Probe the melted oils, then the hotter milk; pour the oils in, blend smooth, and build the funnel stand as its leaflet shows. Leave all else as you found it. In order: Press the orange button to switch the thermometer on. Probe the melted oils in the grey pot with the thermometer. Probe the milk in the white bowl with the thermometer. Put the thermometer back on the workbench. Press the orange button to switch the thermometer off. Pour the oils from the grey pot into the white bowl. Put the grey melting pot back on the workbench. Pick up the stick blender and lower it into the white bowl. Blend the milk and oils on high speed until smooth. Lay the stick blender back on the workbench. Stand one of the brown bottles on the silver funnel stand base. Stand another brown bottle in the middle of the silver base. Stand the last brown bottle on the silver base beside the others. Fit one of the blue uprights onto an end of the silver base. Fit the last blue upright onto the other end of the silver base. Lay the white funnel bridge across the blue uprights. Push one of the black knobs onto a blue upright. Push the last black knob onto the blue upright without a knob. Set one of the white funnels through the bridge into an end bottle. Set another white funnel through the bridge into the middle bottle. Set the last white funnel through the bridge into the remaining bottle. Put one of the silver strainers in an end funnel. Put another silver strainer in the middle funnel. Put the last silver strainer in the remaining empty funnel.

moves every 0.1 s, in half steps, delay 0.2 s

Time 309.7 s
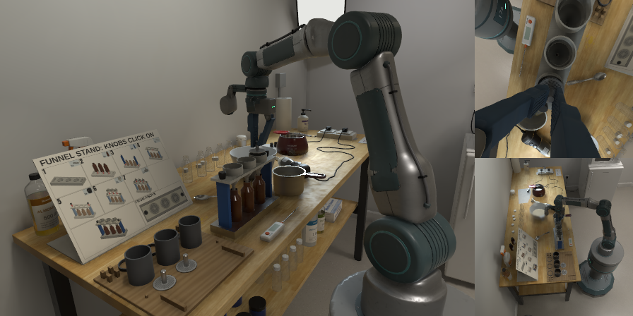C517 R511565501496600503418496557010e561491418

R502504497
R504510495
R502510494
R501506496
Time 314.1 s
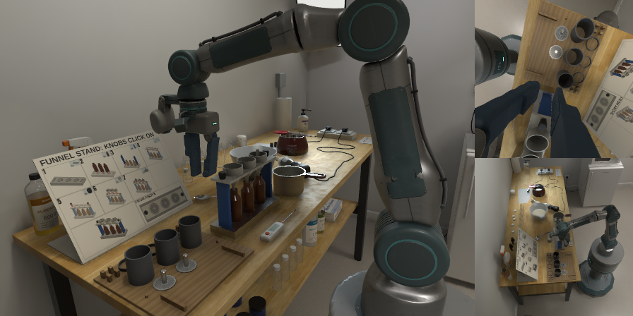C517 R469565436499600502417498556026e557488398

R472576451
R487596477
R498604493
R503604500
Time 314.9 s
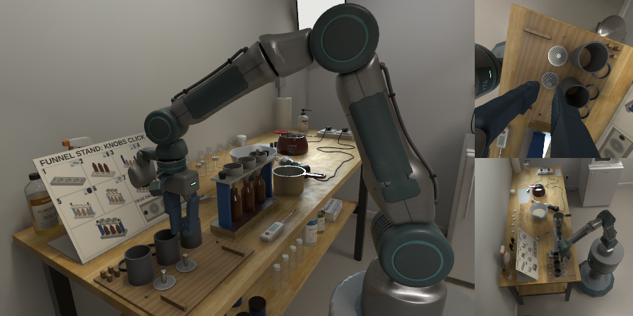C517 R459597420500600501417499556026e543492398

R502512501
hold
hold
hold
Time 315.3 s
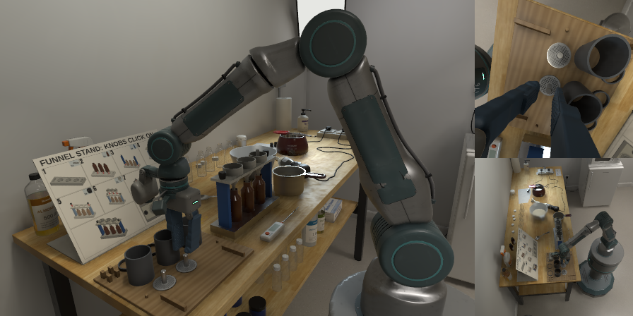C517 R459605420500600501417499556026e540494398

hold
hold
R504496501
hold
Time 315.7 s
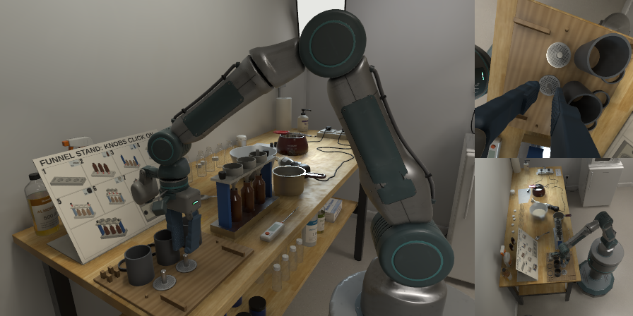C517 R459605420499600501417499556026e540494399

R504498501
hold
hold
R503520502
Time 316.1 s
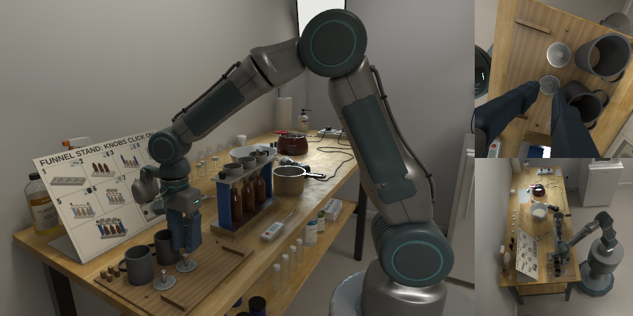C517 R459605420499600501417499556026e540493398

R503540502500500500495
R504544501
R507532498500502500500
R508516496
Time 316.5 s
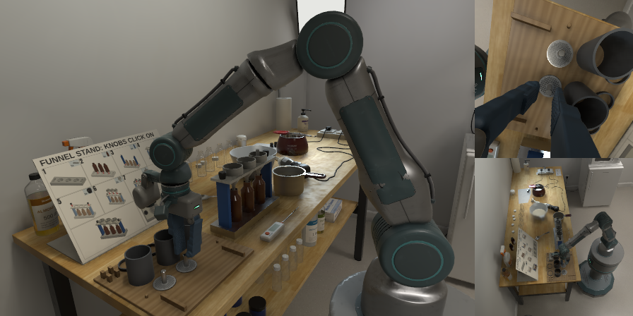C517 R460609420500600501417499556026e538494399

hold
hold
R502496501500500500479
hold
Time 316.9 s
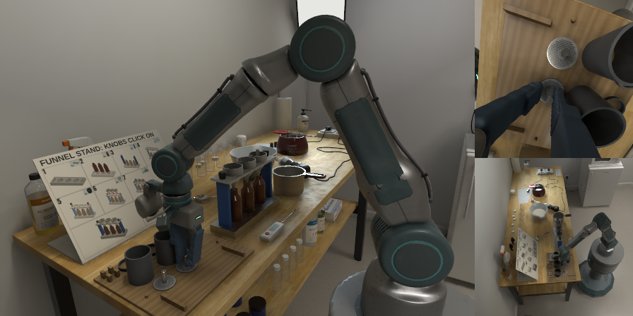C517 R460614420500600501418499557021e536495400

hold
hold
hold
hold
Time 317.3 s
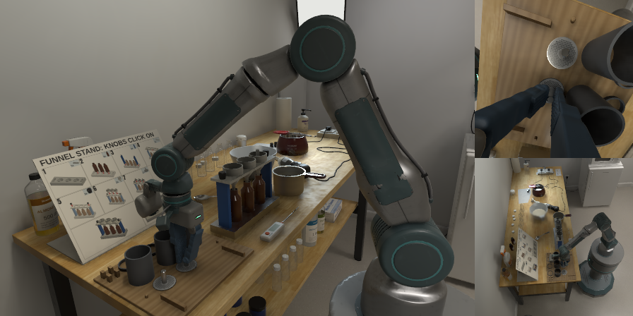C517 R460614420500600501418499557010e536495400

R503470500
R503438500
R503408500
R503398500
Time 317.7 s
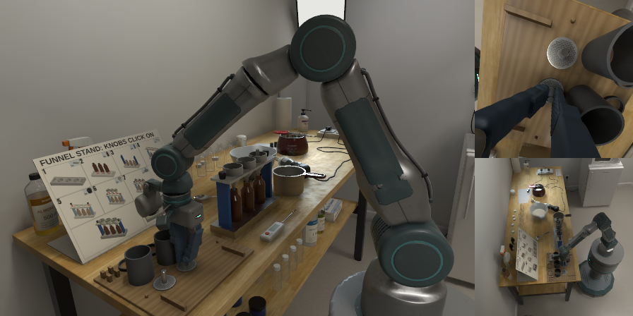C517 R460612420500600501418500557010e537495399

R502392501
R502392504
R509394512
R516400525
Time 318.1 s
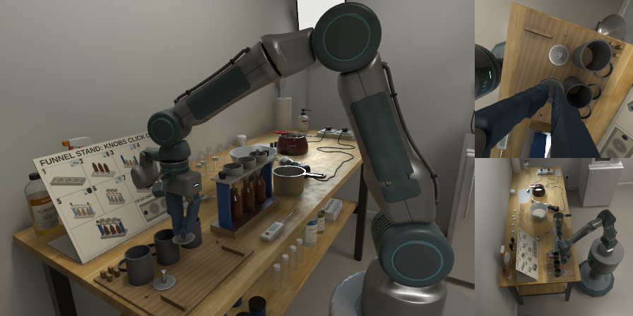C517 R460592420499600501418499557010e546491397

R531418549500500500500
R544442571
R553462586500500500500
R556472591502500501500
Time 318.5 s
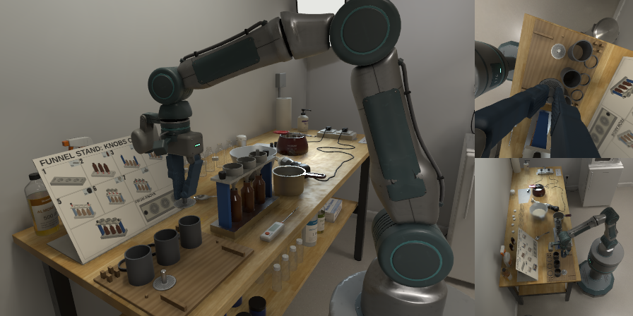C517 R463572425499600501418499557010e553489397

R556476591
R558476589
R556476591503500500500
R556476591503500502500
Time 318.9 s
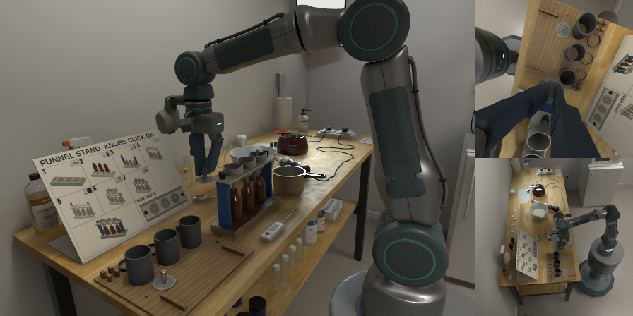C517 R475565444498600500418498556010e559488399

R556478591
R556478591
R556478591503500500500
R555480590
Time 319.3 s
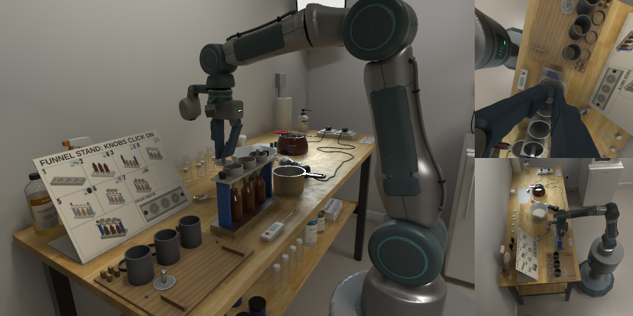C517 R486561463497600501418497556010e562488402

R552496583503500500500
R544514571503500500500
R527532541
R510540513
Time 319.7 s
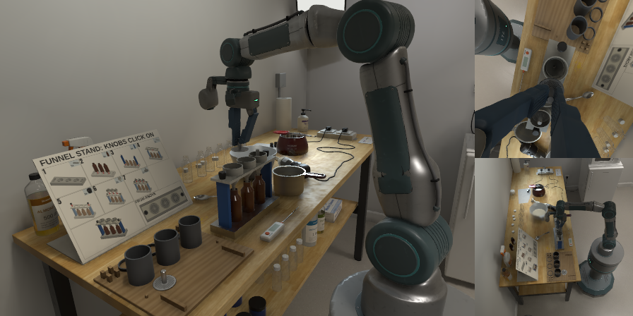C517 R498558481496600502417496556010e562489408

R501530498
R500512497
hold
hold
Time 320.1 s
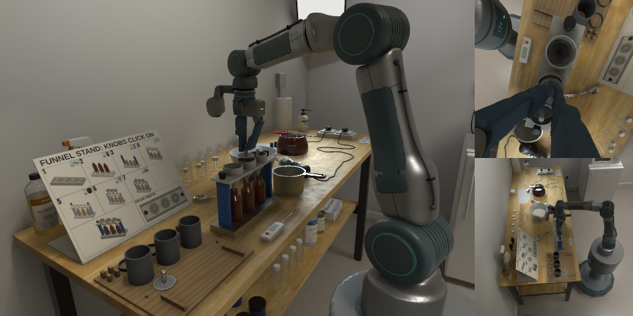C517 R501565487496600502418496556010e561489411

R501498496
hold
hold
R501504496
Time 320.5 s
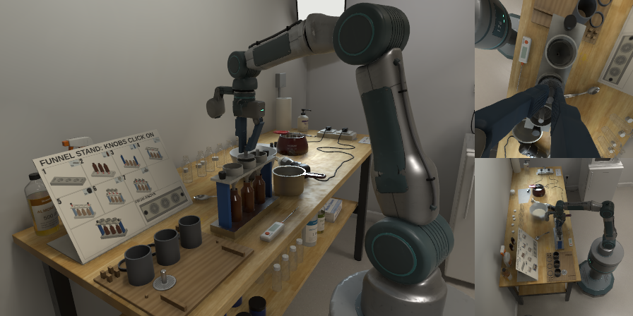C517 R501565487496600503418496556010e561489411

R502510494501500498500
R501512496
R501508496
R501506496
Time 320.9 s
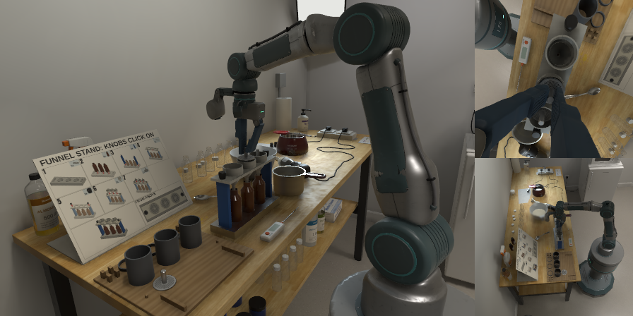C517 R501567486497600503418496556010e561489411

hold
hold
hold
hold
